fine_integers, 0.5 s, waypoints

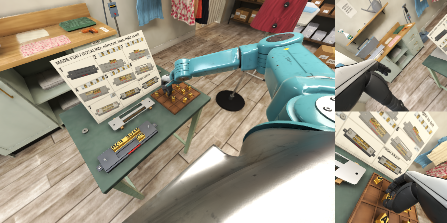R 525 -360 35, 0 0 -100, 98 -18 0, 14, tips 15 32 124, 23 61 125, 7 61 125. L 504 352 420, 0 0 -100, -100 0 0, 96, tips 15 12 123, 21 -106 124, 4 -106 125. Base. Head -38 52. Camera 120 -46 519, 49 -38 -79, -61 -79 0
52522,-36013,3505,-24090,-20109,53,1394,1544,3173,12376,2350,6064,12496,673,6069,12519,50384,35248,41953,22216,-22205,-3,9600,1523,1199,12310,2117,-10566,12424,412,-10620,12530,0,0,0,-6602,9061

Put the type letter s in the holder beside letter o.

51472,-33926,6779,-21293,-22960,91,30,1646,4080,12136,2267,5610,12380,569,5615,12321,50355,35274,41980,22217,-22207,2,9600,1523,1199,12310,2117,-10566,12424,412,-10620,12530,0,0,0,-6581,9054
